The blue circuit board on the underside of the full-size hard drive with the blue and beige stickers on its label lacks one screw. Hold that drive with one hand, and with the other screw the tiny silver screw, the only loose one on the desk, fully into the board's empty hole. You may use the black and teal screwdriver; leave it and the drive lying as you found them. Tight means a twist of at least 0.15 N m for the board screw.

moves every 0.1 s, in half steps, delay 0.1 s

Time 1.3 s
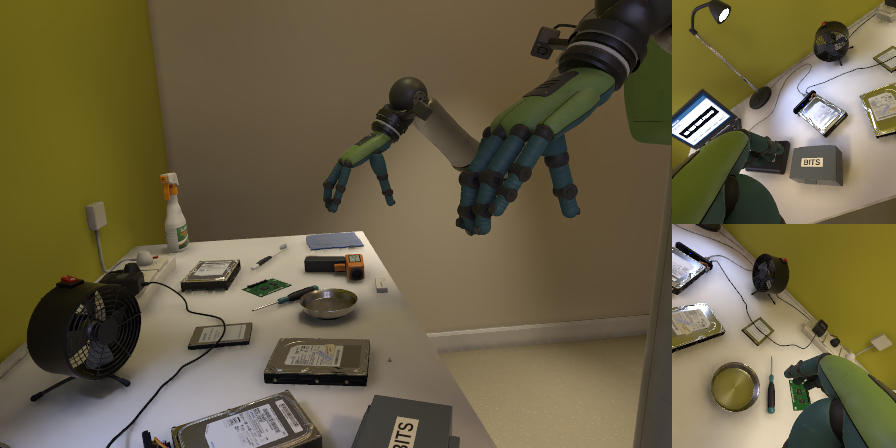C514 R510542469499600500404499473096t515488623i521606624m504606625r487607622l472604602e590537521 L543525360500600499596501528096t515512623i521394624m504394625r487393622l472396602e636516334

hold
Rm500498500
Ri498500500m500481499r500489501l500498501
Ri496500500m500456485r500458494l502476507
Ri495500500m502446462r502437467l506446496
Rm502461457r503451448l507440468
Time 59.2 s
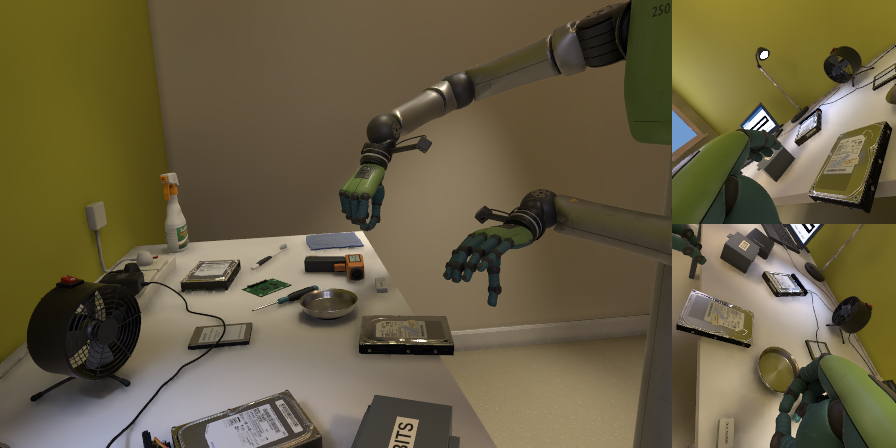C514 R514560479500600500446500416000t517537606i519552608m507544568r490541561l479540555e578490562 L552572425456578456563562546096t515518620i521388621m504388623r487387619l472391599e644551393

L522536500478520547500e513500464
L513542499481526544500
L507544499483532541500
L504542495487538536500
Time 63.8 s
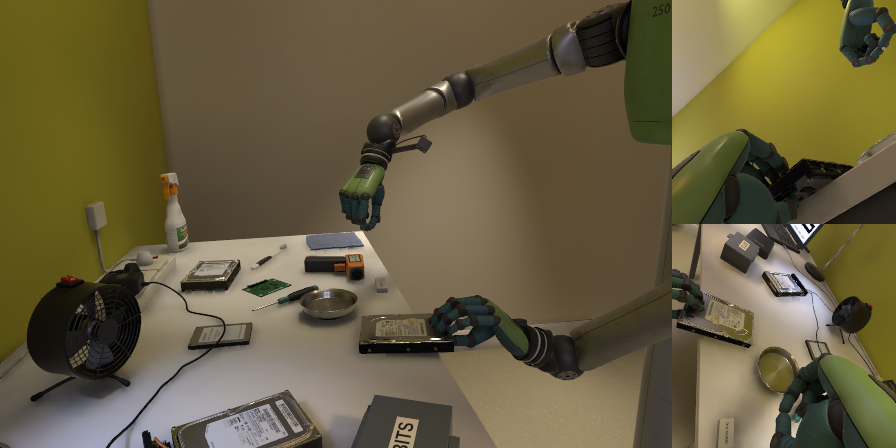C514 R514560479500600500446500416000t517537606i519552608m507544568r490541561l479540555e578490562 L538589423403521489520598502016t515465622i521435625m504434624r488434622l472432609e634546387

hold
Lt500499500i500501500
Lt501490500i500507500m500507500r500507500l500508500
Lt502480499i500516496m500516494r500512499l500510500
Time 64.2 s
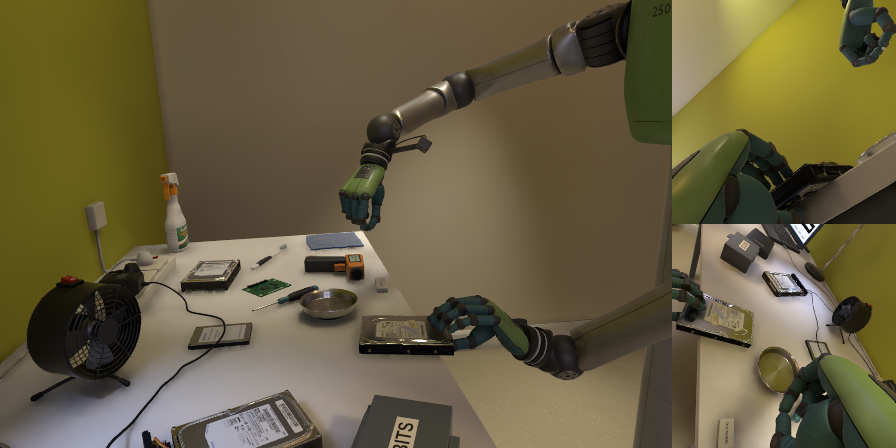C514 R514560479500600500446500416000t517537606i519552608m507544568r490541561l479540555e578490562 L538589423403521489521598502030t514477625i521432626m504432626r488432622l472430609e634546387

Li500517495m500516493r500512498
Lt503476495i500517493m501516491r501512496
Lt504467489i499516493m501515491r501514495
Lt504465488i499516493m501515491r501514494
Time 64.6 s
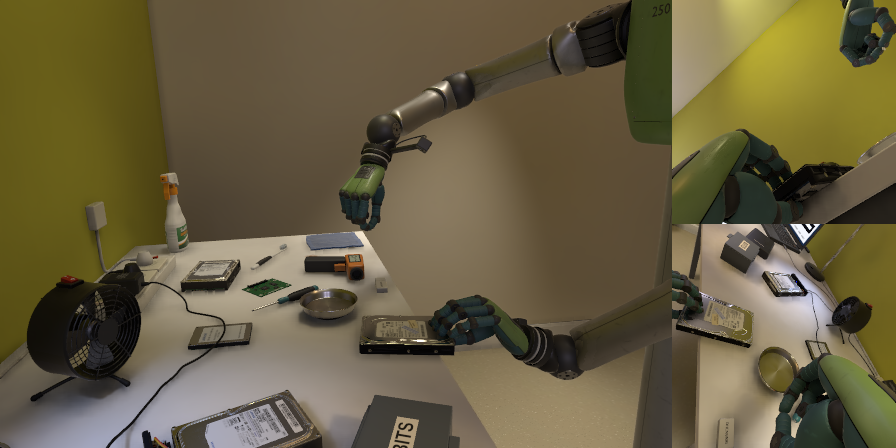C514 R514560479500600500446500416000t517537606i519552608m507544568r490541561l479540555e578490562 L538589423403521489520598502015t516471627i522442624m504442623r487442621l472440609e634546387

Li498516493r502515493
Lr503515492
Lr503515492
Lt503465488r502515492
Lr501515492
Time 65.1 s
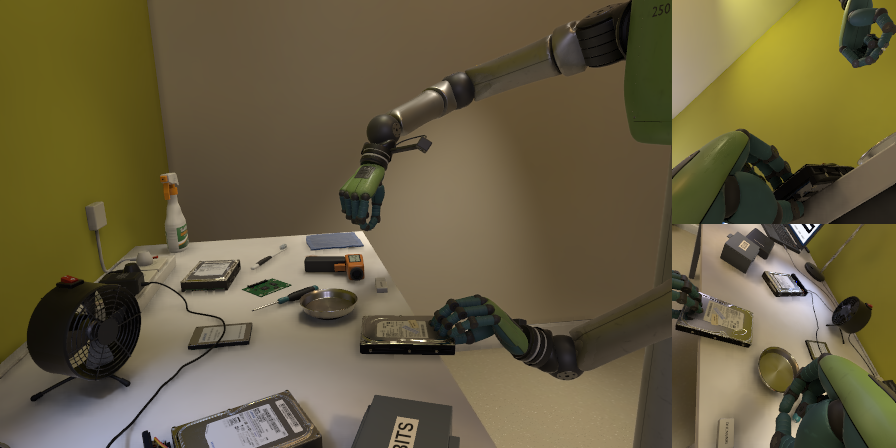C514 R514560479500600500446500416000t517537606i519552608m507544568r490541561l479540555e578490562 L537589423403520489520598501013t516471627i521443624m505443622r488444620l472440609e634546387

hold
Li499514494
Lm499513493r503514493
L503504499
